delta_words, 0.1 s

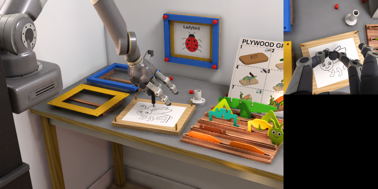R 3 730 1633, 32 88 34, 78 -5 -63, 9, tips 0 -18 175, 30 94 176, 0 14 177, -30 94 176. Base. Camera 826, -2 41 91, 100 6 0

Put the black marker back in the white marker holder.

R left 3 down 5 away 11 tipaway 0 close 9t500523490i500500500m500465480r500500500 B500500500
